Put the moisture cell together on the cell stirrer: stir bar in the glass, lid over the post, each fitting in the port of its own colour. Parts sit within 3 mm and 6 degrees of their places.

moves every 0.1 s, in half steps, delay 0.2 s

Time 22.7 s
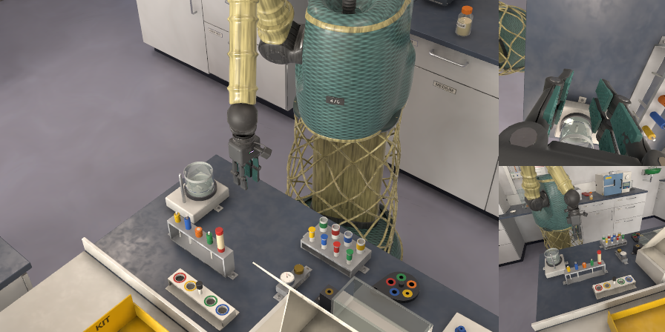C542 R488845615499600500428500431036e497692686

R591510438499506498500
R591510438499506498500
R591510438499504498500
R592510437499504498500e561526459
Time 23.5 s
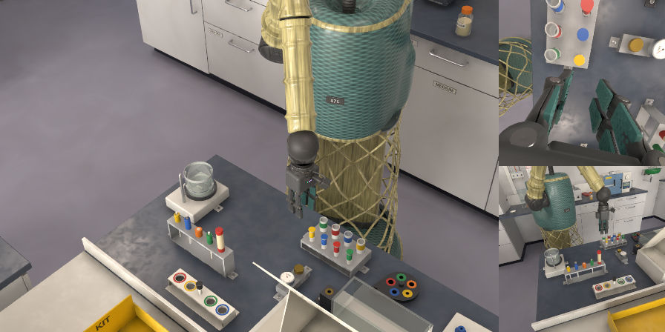C542 R528849588499600500422500437036e522703667

R588510437499506498500e498542452
R590508436497506500500e496544449
R592508437498504501500e495550447
R591510438500504500500e501554446
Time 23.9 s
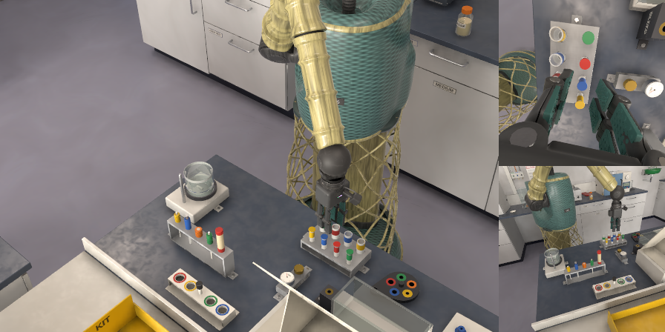C542 R545851576500600500420500440036e523710659

R589512439499506498500e498560445
R591510438499506498500e491566443
R589510439499504498500e489576439
R586512439e492584440
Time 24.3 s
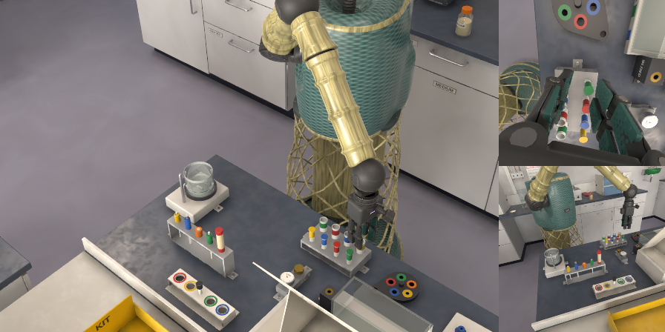C542 R565853563499600500418500443036e523722647

R580524443497502500500e504588443
R568538451e510588449
R544560471e496584453
R516576488499500498500e483572463
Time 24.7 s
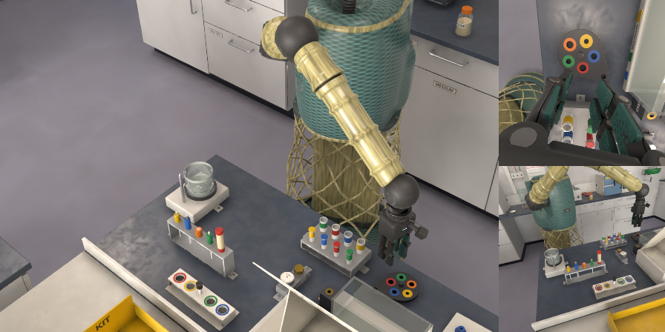C542 R586858548499600500417500445036e524745632

R500568497e488550476
R498550501
R501524502
R501508502
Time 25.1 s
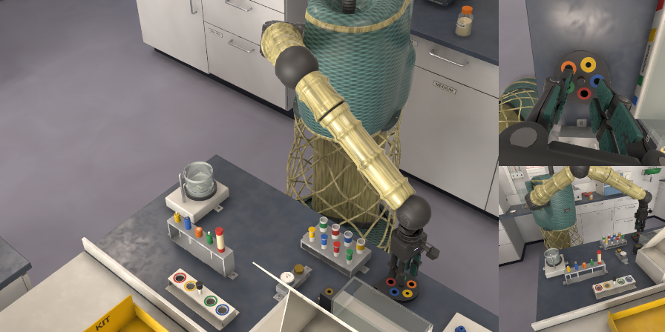C542 R589871545500600500416500445036e522755626

hold
hold
R500516503
R501532504
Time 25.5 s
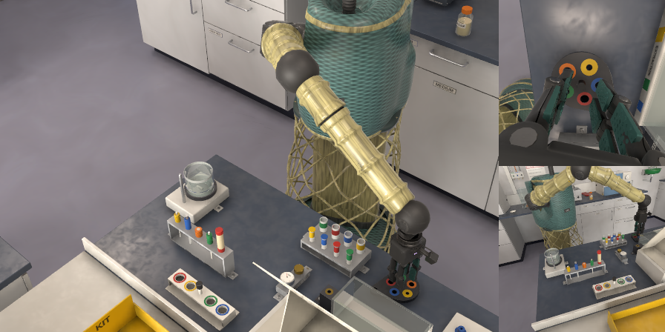C542 R589874546500600500417500445036e522757626

R501536502e496524491
R500524500e490524490
R498512501
hold
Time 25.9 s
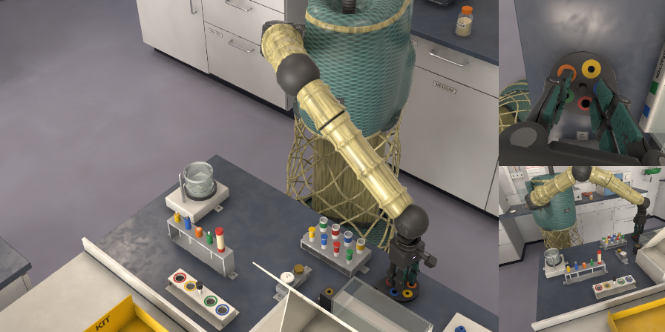C542 R590880546500600500417500445036e521761624

hold
R502500499500502500464
hold
R500500500500500500500
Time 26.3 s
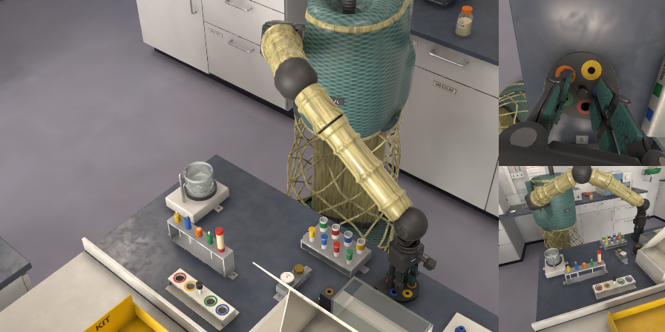C542 R589881546500600500417500445036e521762624

hold
hold
hold
R500474500
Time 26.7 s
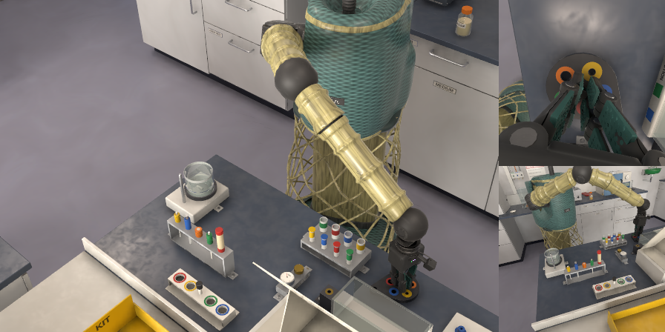C542 R590881546500600500416500445009e521762624

R501444502
R500414503
R498398504e483448522
R490398507e475446523
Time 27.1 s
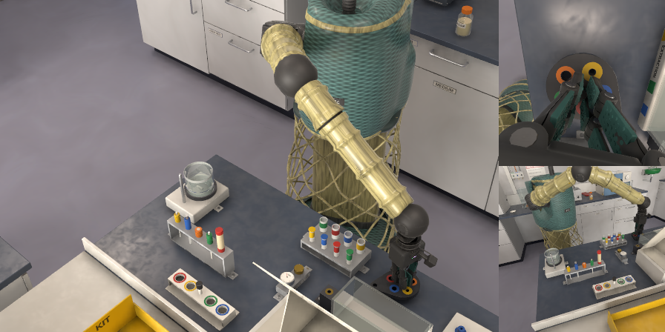C542 R590875546500600500416500445008e521758625

R474410516500498500500e467444526
R448434534500496500500
R425458553502494499500
R411476561502490499500
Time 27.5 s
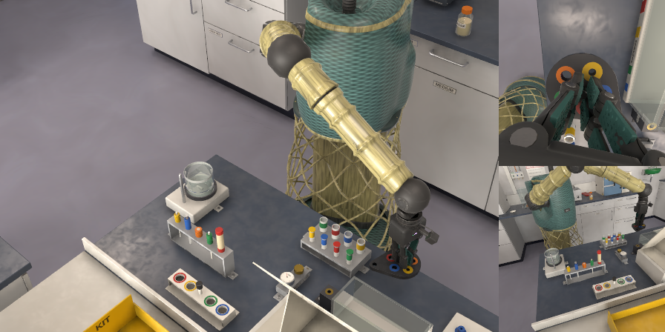C542 R587854548500600499416499445008e516746631

R406486564501486502500e411454541
R408490563501486502500e411462541
R408490563503486500500e414464544
R406490564503484500500e413468547
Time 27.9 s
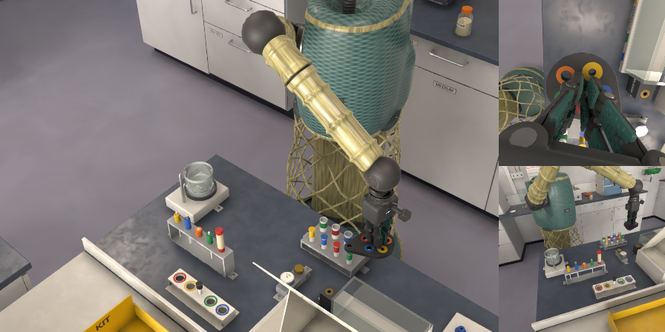C542 R569848560500600499421500439008e498733639

R406488564501484502500e413472550
R406490564501484502500
R406490564501486502500
R408490563503486500500e417484559
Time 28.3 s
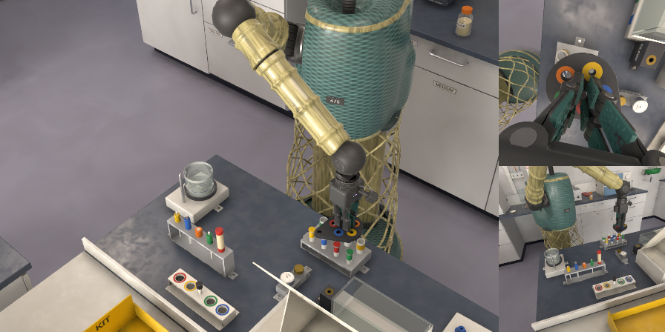C542 R549846574500600499428500430008e479726650

R408488563503484500500e412488563
R406492564501484502500e413492567
R406490564500486500500
R408490563501486502500
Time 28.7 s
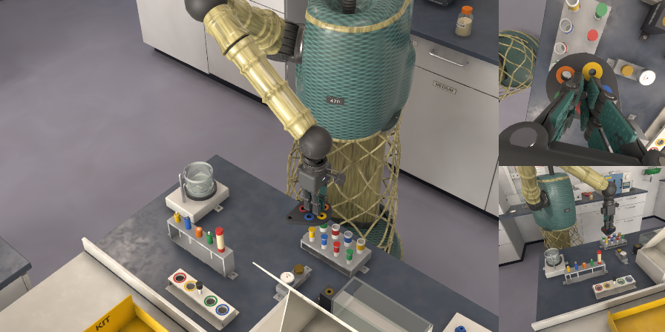C542 R529844588500600500437500423008e461721663

R408488563501484502500e421500578
R408490563501484502500e416508582
R405490563501484502500
R406490564501484502500
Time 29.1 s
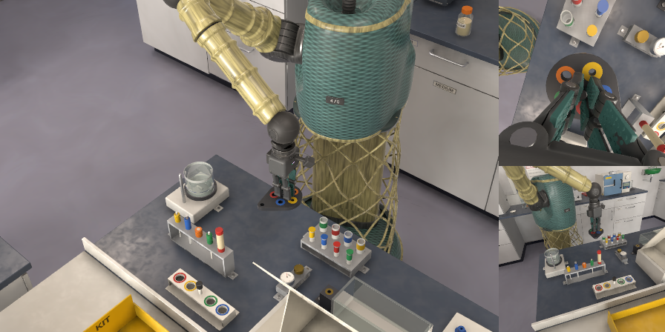C542 R509841602500600499446499416008e442720680

R406490564501486502500e425520595
R408490563501486502500e426528599
R405490563501484502500e430532601
R408490563501484502500e437536604
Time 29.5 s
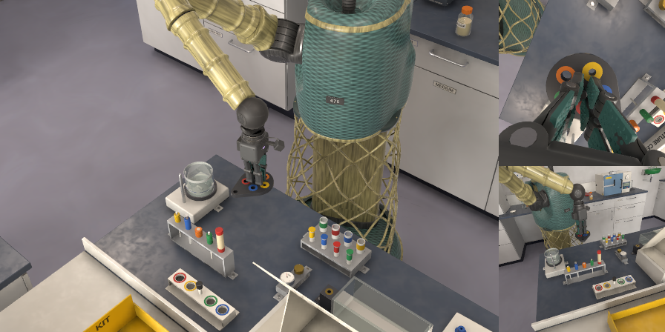C542 R486839617500600499457499410008e421725706

R408488563501486502500e440540609
R408490563501486502500e446548610
R405490563501488502500e448554610
R409498562501492502500e455560606
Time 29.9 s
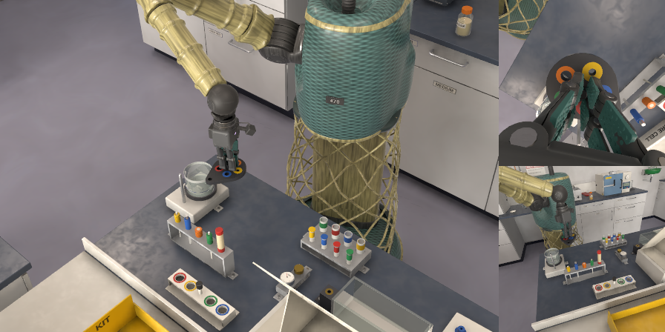C542 R468837629500600499466499406008e410732724

R417504556501494502500e463562593
R442516539e474550560
R466524522e485532528
R486518508
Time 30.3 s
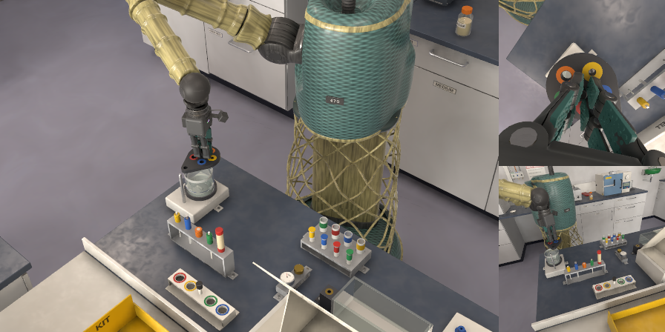C542 R447837643501600499474499404008e398748750

R497506502
hold
hold
R503508500500496500500
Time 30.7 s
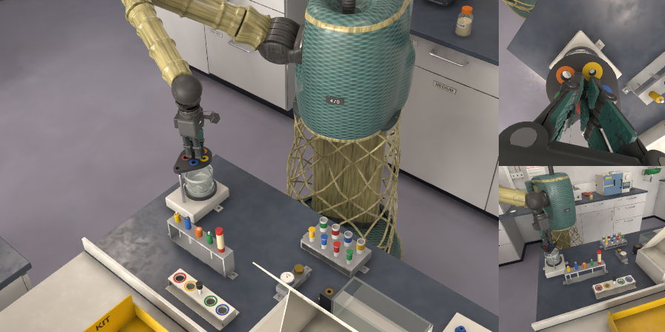C542 R444840645500600499474499404008e397750751

R503518500500492500500
R503520500
R503520500
R503524500
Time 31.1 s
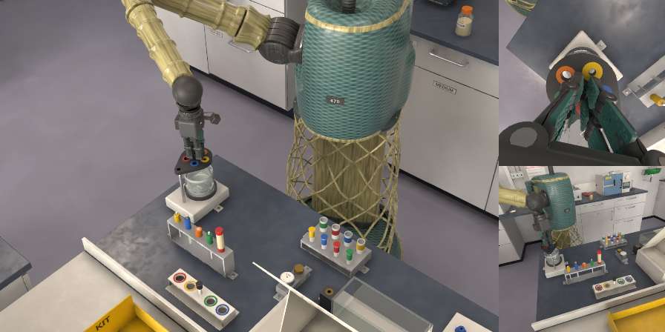C542 R445843646500600500477500403008e397750750

R503530500
R500530500e496510488
R500528500e495512489
R501522502500500500500e497508492
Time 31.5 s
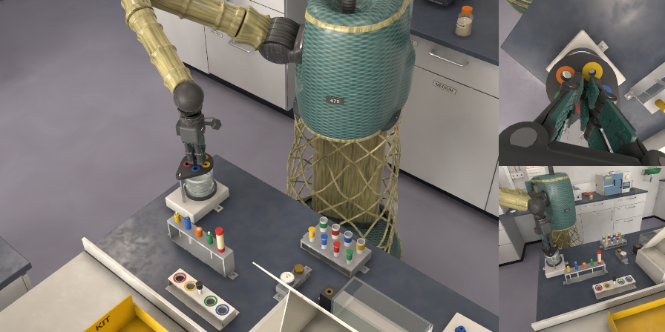C542 R445848646500600499477500403008e397751749

R503518500e499506491
R502508499
hold
hold
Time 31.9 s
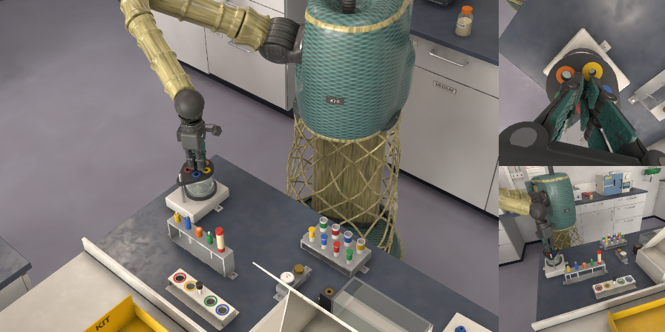C542 R445853646500600500477500403008e396753747

R500502500500500500515
R500500500
hold
hold
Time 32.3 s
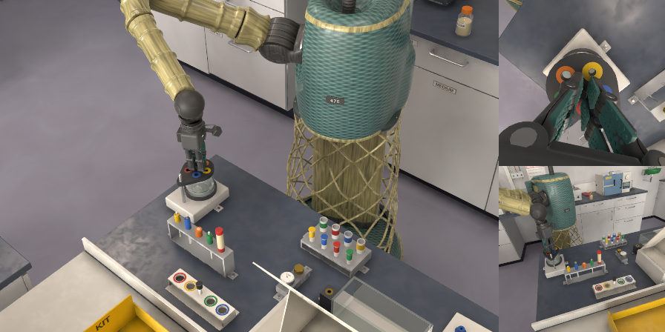C542 R445854645500600500477500403024e396753747

hold
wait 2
R502478496
R502456489500502500510
R504450460500506500500
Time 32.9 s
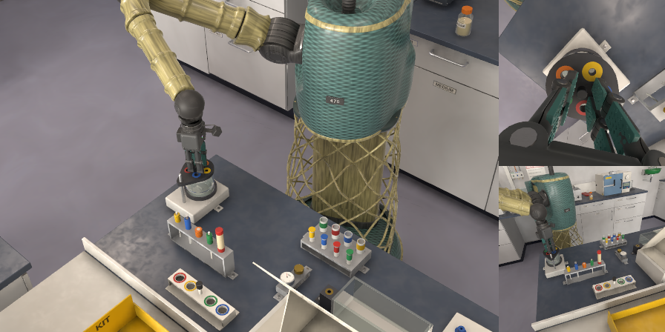C542 R445853645500600500477500403023e396752747

R506462432500510500500e524456437
R506480408501512502500e527456410
R506494398500514500500e530464398
R506500395500516500500e533472395
